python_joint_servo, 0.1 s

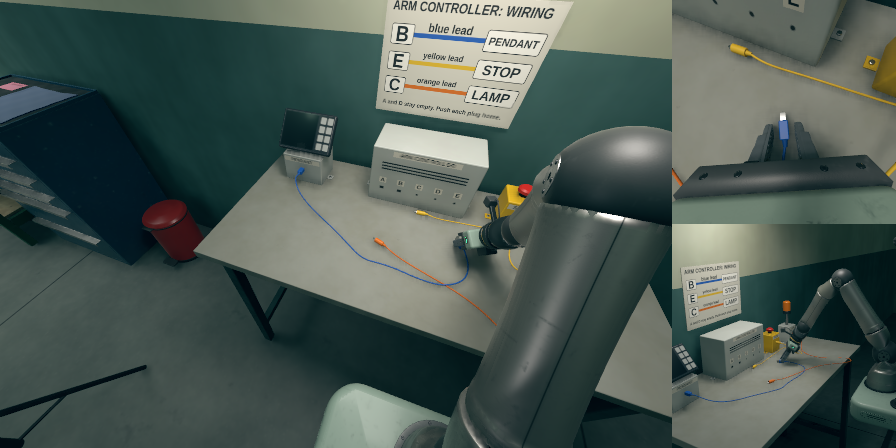R joints -3 29 -17 117 75 28 -104, 586 -30 23, 46 25 -85, 47 -88 0, 30. Torso joints 470. Base. Camera 8 176 630, 64 22 -74, 32 -95 0
arm.servo_j([-0.048, 0.513, -0.289, 2.037, 1.306, 0.493, -1.823])
arm.gripper.move(0.030)
torso.move(0.470)
base.move(0.000, 0.000, 0.000)

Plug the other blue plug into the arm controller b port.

arm.servo_j([-0.039, 0.524, -0.278, 2.038, 1.330, 0.486, -1.850])
